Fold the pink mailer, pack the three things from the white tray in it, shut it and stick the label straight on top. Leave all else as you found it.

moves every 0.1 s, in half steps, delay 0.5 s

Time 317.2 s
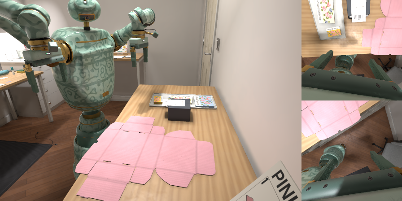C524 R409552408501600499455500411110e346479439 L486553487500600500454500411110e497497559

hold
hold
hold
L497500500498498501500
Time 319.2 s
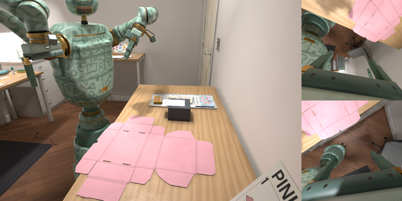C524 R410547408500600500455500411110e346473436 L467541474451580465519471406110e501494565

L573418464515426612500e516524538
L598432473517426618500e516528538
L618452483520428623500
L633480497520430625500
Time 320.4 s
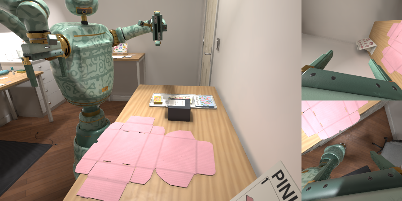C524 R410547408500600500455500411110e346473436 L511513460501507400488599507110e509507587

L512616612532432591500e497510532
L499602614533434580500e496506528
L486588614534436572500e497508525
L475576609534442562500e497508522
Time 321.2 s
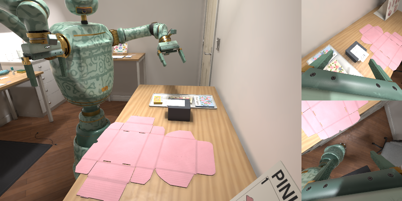C524 R410547408500600500455500411110e346472436 L531559499529576441410501456110e510515603

L470520566525472526500e497504512
L472514556521478521500e497504512
L478508544518482517500e497500510
L483504533514486512500e498498507
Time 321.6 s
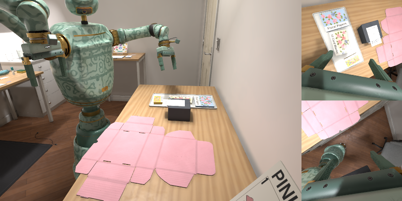C524 R410547408500600500455500411110e346473436 L525571519514594470435485425110e509517608

L489502521510492507500e500502503
L494502512505496504500
L498500504
hold
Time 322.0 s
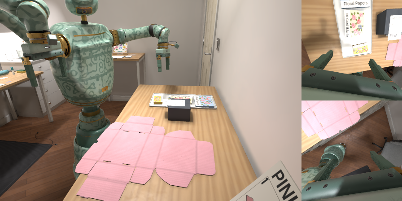C524 R410547408500600500455500411110e346473436 L519574533501599487454489412110e508518611

hold
hold
hold
R499502498500504497500
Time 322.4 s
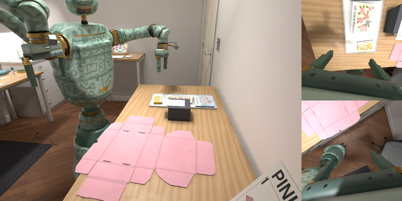C524 R410547408500600500455500411110e346473436 L517575537497600493459493409110e508519612

R498506497504508492500e482522489
R498510497507512490500e470540480
R500516497510514487500e467552473
R505522496514516485500e466562468
R513528498517520482500e467576460
R521534501519520483500e473590455
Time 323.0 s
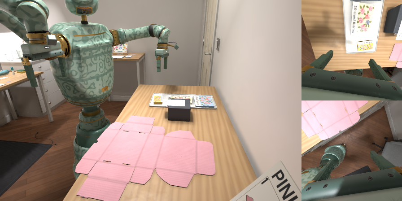C524 R409547407501600500453501412110e346473436 L517575537497600493459493409110e508518612

R533542507522518483500e484602449
R548546514526514485500e500610444
R564548524526510488500e521612441
R578548534526506491500e539612443
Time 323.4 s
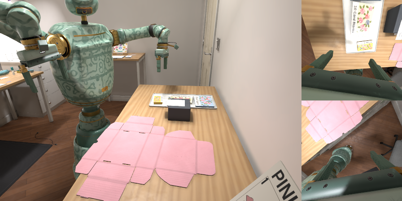C524 R410551407512599508444513418110e339483431 L517575537497600493459493409110e508518612

R589542545522500493500e563604444
R601536557518494497500
R608528566513490500500e607574452
R608520573508486504500e619552462
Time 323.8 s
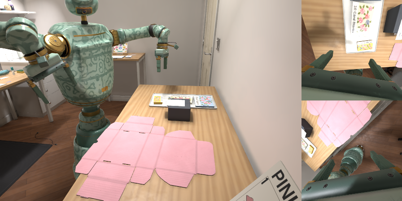C524 R418560408525594523438534429110e335503421 L517575537497600493459493409110e508518612

R605512579499482506500e632530472
R597512582493480508500e634512484
R585512579487480510500e629496495
R572510571480480510500e622480505
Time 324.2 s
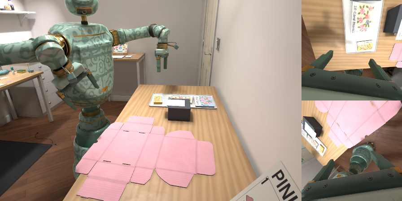C524 R438569418528589537440546435110e348525409 L517575537497600493459493409110e508519612

R562510561474482509500e614470514
R553506553473484508500e604462521
R543506543472486506500e585462523
R536504531474490505500e572462526
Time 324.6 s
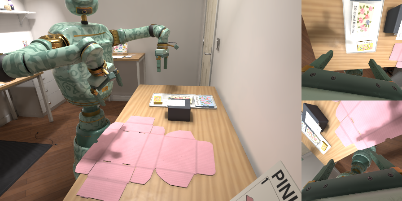C524 R460572434518590539446543427110e375533403 L517575537497600493459493409110e508518612

R527502522477492503500e557464525 L498498501
R518500514481494502500e541470521
R512498509486496501500e526478515
R508498504e513490508
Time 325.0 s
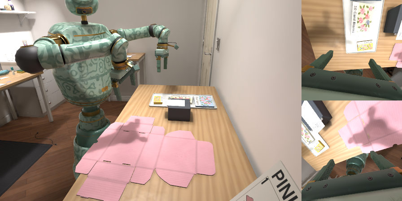C524 R472575447506597524454524415110e400527405 L517575537497600494459493409110e508518612

R503500500497498500500e504498502
hold
R498498501
hold
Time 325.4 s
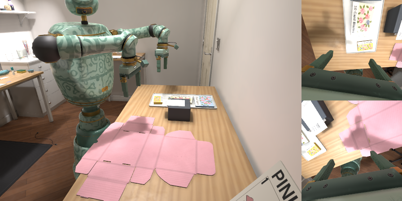C524 R478575451503600509458509410110e413520410 L517575537497600493459493409110e508518612

hold
hold
B500498500
B500494501
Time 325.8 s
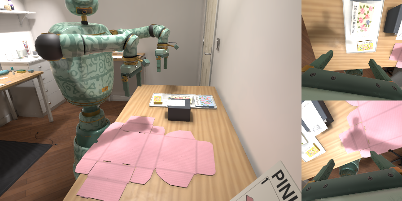C524 R479575451503600506459507409110e415519411 L517575537497600493459493409110e508519612

B500487503
B500479505
B500472506
B499465507
B499459509
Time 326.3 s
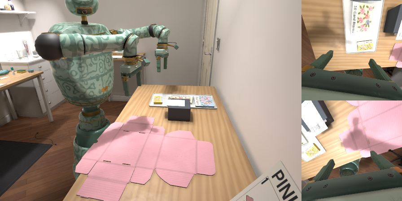C524 R478575451503600506459507409110e415519411 L517575536497600493459493409110e508519612

B500453511
B500449511
B500445511
B499442512
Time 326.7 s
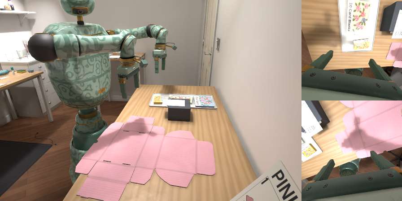C524 R476575444503600506461507408110e413519404 L513575530497600493460493408110e503519606

B499439514
B500437514
B500436514
B500436513
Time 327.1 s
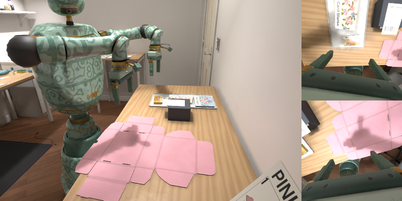C524 R469575428502600506463507407110e408519388 L504575515497600493463493407110e493519593

B500437513
B500439513
B499441513
B499445512
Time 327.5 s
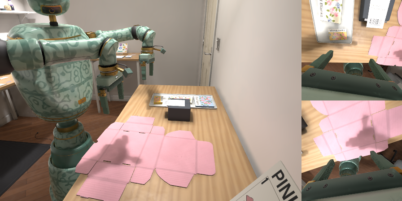C524 R462575408502600507467507406110e402519366 L493575497498600493467493406110e480519574

B500449511
B500454510
B500460509
B499466507
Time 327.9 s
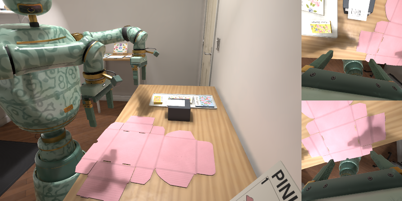C524 R456575387502600507471507405110e398519343 L483575477498600493471493405110e467519554

B499473506
B500480504
B500487503
hold
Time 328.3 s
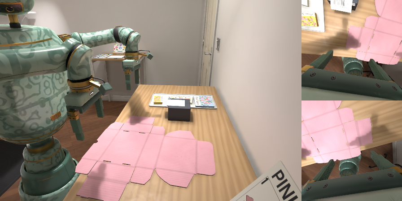C524 R451575371502600507474507404110e394519324 L476575461498600493474493404110e456519537

hold
hold
hold
hold
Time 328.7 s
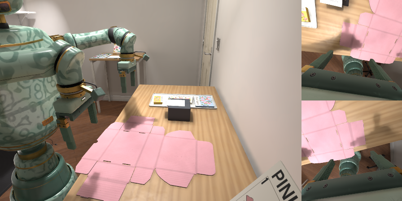C524 R449575362502600507475507403110e393519313 L472575453498600493475493403110e451519527

hold
hold
hold
R487538510502500499480 L482540496498500501480
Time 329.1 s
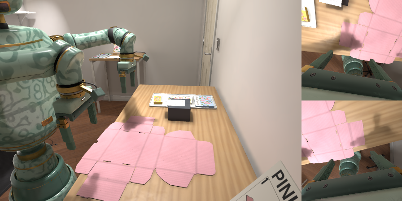C524 R449575362502600507475507403110e393519312 L472575453498600493475493403110e450519526

R475578519503500500460 L466580491498500501461
R468598524503500500500 L457602490497500500500
R468596524503500498473 L457600490497500500471
R468596524503502498500 L457600490496500501500
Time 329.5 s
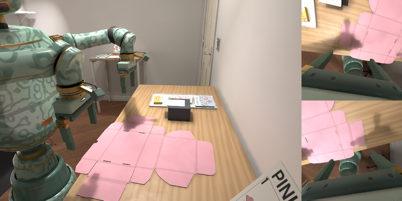C524 R449575362502600507475507403110e393519312 L472575453498600493475493403110e450519526

R471594525504502499500 L460598490
R483592518 L472600493
R493586508 L488594494
R500568503 L498572497
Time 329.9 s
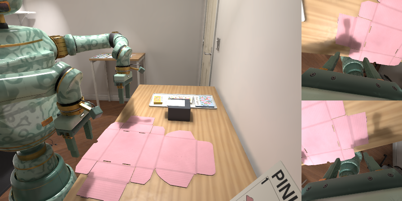C524 R444590366502600508475508403056e392526311 L465591452498600492475492403057e451525526

R498544501 L500546500
R498520501 L498522501
hold
hold
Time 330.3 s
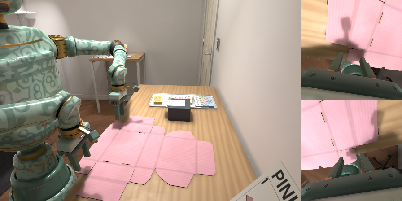C524 R440610370502599510475510404050e392538312 L458612450497600490475490404051e451537525

R499506508 L496510495
R501502517503500500500 L495502486
R503500528 L491500474
R507500532 L488500464494500502497
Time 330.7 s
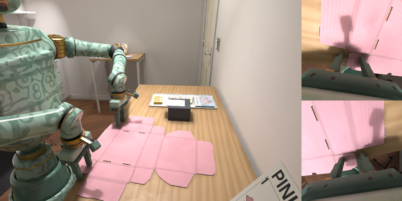C524 R440617370503600509475510404050e392543313 L458618449499600491475491404051e451542523

R506500521 L493498470
R503496510 L498494484
R502482513 L496480485
R502466516 L494464485
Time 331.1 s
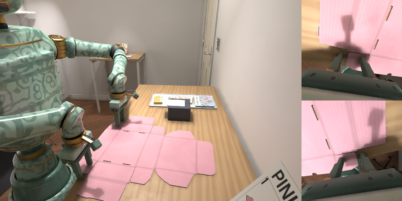C524 R440617372502600509475509404051e393543314 L458618448498600492475492403052e451542522

R501456522 L492456483493500500508
R500462520 L494462482
R498488504 L498488497
R495516486 L504516515
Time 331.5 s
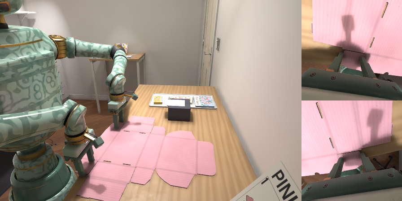C524 R441617374502600508475508404053e396543316 L457618445498600493475492403052e453542519

R494534482 L504534522498500501500
R496538485 L505536516
R498524501 L499524498
R504504515 L495504484
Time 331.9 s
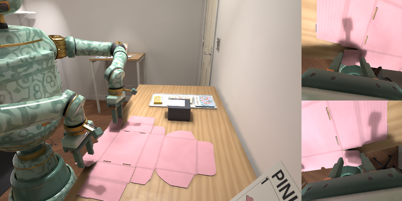C524 R441610376502600508475509404052e397539316 L457610444498600491475491404052e453538519

R504476522 L494476479
R504456522500500500494 L494456479500500500494
R506446531 L490446470
R507452542504500499484 L486452458496500501483
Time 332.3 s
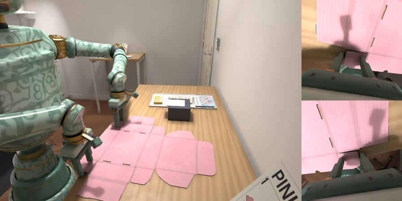C524 R440617373502599510475510404050e394542314 L458617447497599490475490404050e451542522

R512464549506500498500 L485464451494500502500
R514472552509500498493 L486470448490500503494
R512484552518500497500 L486482448481500505500
R512496552528500494497 L487496450472500506497
